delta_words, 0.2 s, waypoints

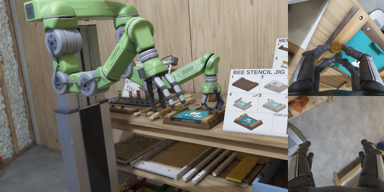R 53 215 874, 26 94 -22, 34 -30 -89, 126, tips 18 -74 147, 18 74 147, -18 74 147, -18 -74 147. L 311 398 1398, -1 100 0, -100 -1 2, 22, tips 18 19 146, 18 -19 146, -18 -6 141, -18 5 140. Base. Camera 461, -2 20 98, 100 10 0

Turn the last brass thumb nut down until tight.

R right 0t500500500i500500500m500500500r500500500 L right 8 up 1 near 3 cw 29 close 15t501483492i500527487m500511495r500490495 B500500500
